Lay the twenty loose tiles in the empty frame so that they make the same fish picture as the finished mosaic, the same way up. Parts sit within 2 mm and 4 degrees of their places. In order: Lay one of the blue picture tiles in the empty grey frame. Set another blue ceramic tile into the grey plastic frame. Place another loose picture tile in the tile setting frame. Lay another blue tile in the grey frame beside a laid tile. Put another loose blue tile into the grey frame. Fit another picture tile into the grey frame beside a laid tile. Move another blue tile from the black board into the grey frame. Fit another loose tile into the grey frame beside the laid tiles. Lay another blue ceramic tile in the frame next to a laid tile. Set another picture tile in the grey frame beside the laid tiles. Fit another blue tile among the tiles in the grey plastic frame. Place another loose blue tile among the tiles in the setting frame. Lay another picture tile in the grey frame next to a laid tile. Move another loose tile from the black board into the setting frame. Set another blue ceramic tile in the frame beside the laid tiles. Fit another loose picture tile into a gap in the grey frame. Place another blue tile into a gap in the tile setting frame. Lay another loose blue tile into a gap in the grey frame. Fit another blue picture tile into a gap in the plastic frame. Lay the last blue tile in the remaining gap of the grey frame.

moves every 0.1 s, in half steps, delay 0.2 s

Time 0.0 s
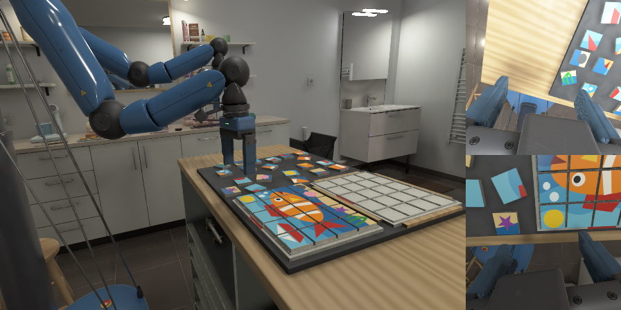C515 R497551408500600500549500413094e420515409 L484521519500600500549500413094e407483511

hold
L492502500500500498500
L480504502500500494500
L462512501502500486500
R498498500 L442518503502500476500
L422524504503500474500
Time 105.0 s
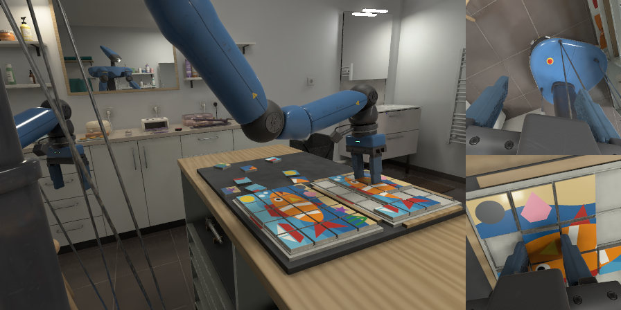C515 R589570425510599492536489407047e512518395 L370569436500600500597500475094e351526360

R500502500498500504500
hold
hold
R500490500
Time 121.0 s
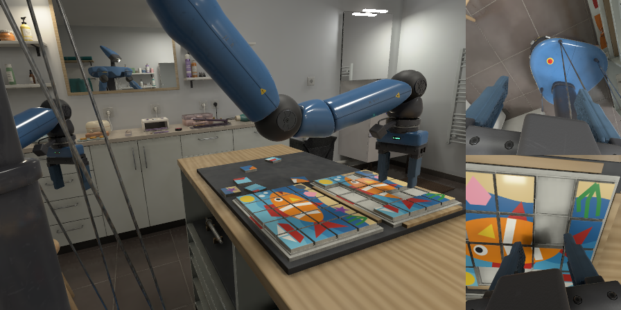C515 R589564405501600500565499424056e513520385 L370569436500600500597500475094e351527360

R392502551500458497500
R392502551503458494500
R389500551503458494500
R389500551503458494500
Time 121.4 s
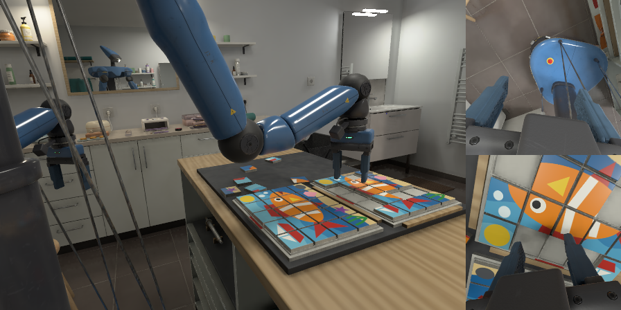C515 R565564416504600501586498448056e493530384 L370569436500600500597500475094e351527360

R389500551503458494500
R390502549503458497500
R392502551501458499500
R392500551501458499500
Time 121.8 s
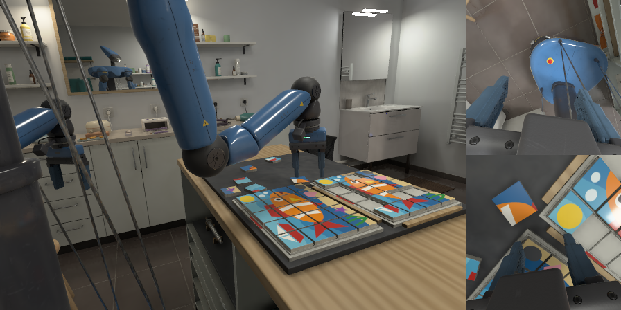C515 R541564427507600505597494478056e476534380 L370569436500600500597500475094e351527360

R390502552501458501500
R392506551500458503500
R398510548498460504500
R415512540497468503500
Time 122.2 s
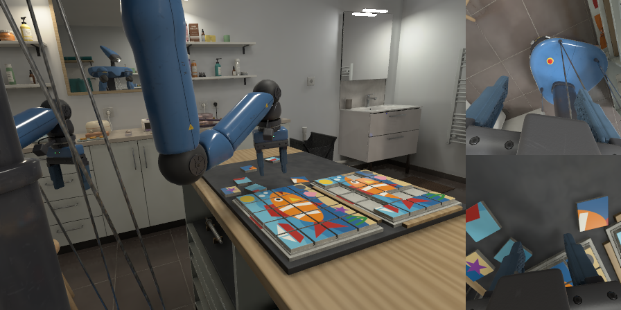C515 R517565437506600507599494509056e467535375 L370569436500600500597500475094e351527360

R432514533496474504500
R455512522496482504500
R474508513496490504500
R487506507
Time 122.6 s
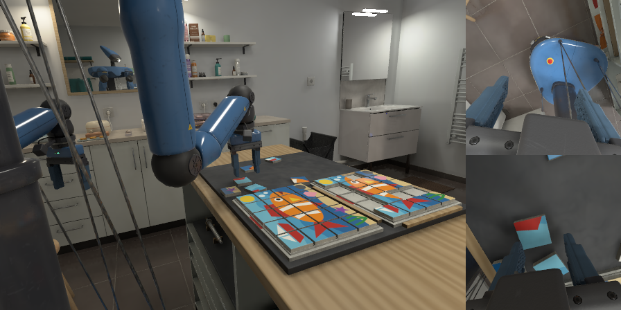C515 R501567444503600504596496529056e466535374 L370569436500600500597500475094e351527360

hold
hold
hold
R500510500497500503500
R500522500493500504500
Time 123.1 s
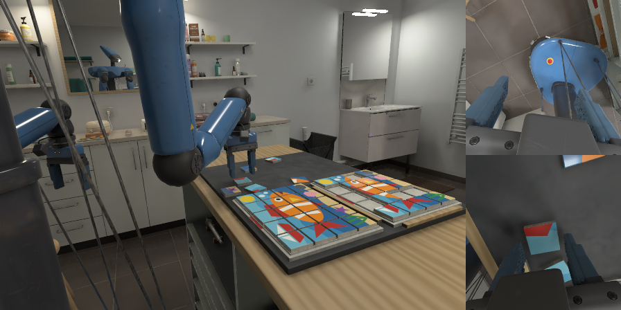C515 R500568445502600503595498531056e466535375 L370569436500600500597500475094e351526360

R500522500
R499518501
R499514501
R500508500500500500480
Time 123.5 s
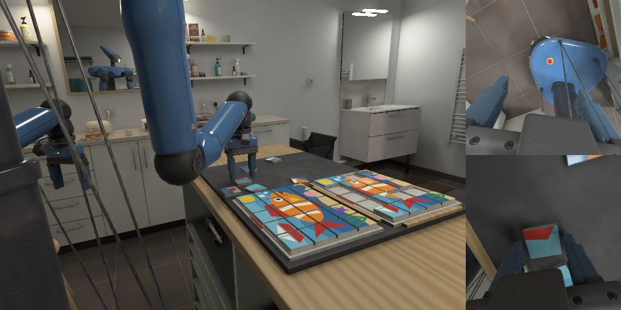C515 R500572445500600500595500531056e466535376 L370569436500600500597500475094e351526360

hold
hold
hold
hold
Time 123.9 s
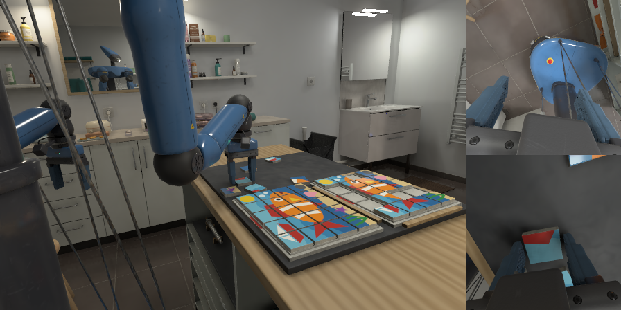C515 R500574445500600500595500531056e466535375 L370569436500600500597500475094e351526360

hold
R500498500
R500488500503500500500
R501478499504500499500
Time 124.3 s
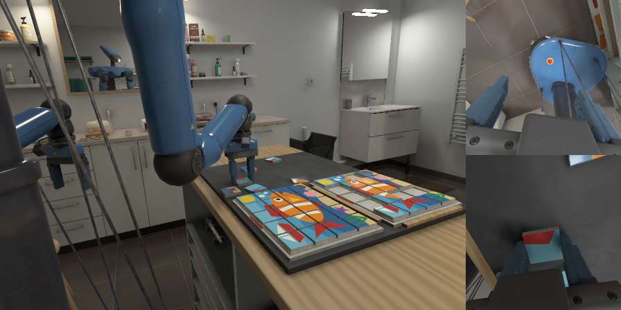C515 R500574445500600500595500531047e466535375 L370569436500600500597500475094e351527360

R509474492506506497500
R520474487507514496500
R536476477507524496500
R554480467504532496500
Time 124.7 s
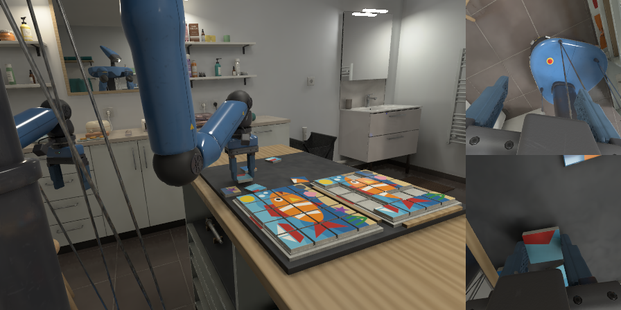C515 R501569444501600504596498528047e466535374 L370569436500600500597500475094e351527360

R574484454503546497500
R589488446503556497500
R596492442503560497500
R596496442500560497500
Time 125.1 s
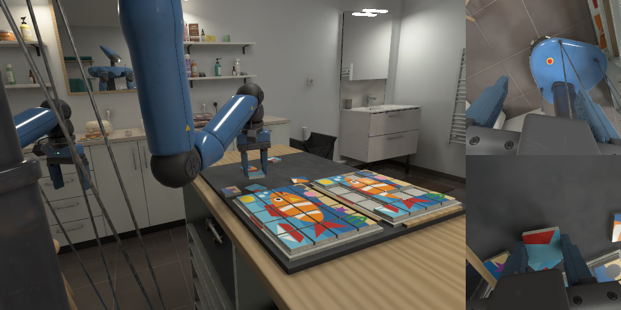C515 R515565436505600507600495498047e466535373 L370569436500600500597500475094e351527360

R596500442499560499500
R596500442497560500500
R597500440497562500500
R597500440497562500500
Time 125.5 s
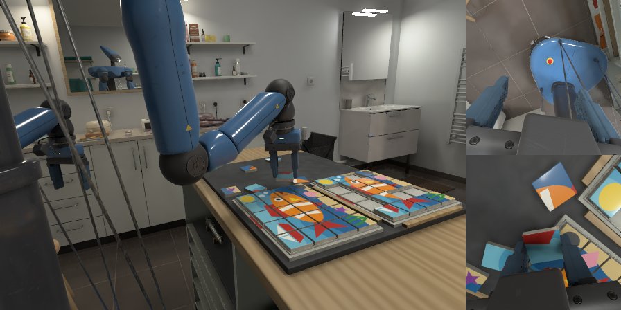C515 R536564423508600504589495454047e473535377 L370569436500600500597500475094e351527360

R594500443496560501500
R590500447494556503500
R577502454494546503500
R560506464494536505500
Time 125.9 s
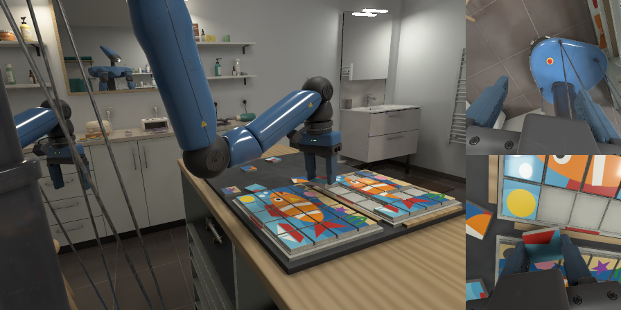C515 R557565410507600498559495419047e486532381 L370569436500600500597500475094e351526360

R539510478494526508500
R523508487495516510500
R510504493
R503500497499502501500
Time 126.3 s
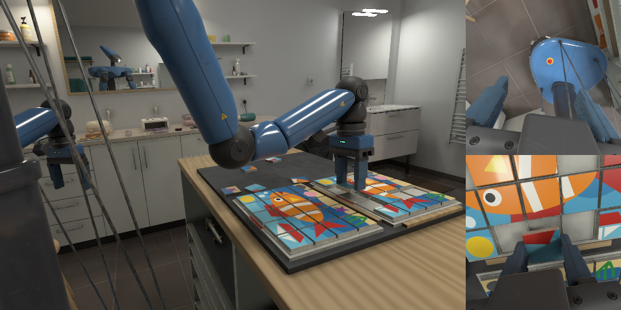C515 R569567404501600493538493408047e496529382 L370569436500600500597500475094e351526360

hold
hold
R500508500500498503500
R500516500500498506500
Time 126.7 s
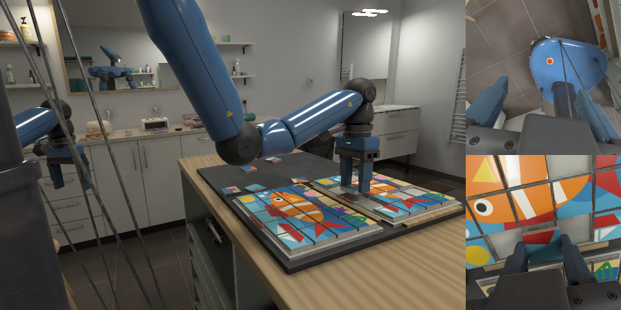C515 R570567403499600492536493407047e497529383 L370569436500600500597500475094e351526360

R501518501498500504500
R501512501
R501506504
R501504504501500499500
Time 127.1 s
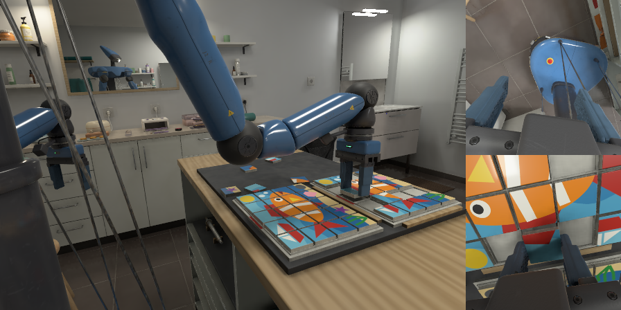C515 R570570403496600491537493407047e498528383 L370569436500600500597500475094e351527360

R500504503510500496500
R501506501517500492510
R500504500513500493509
hold
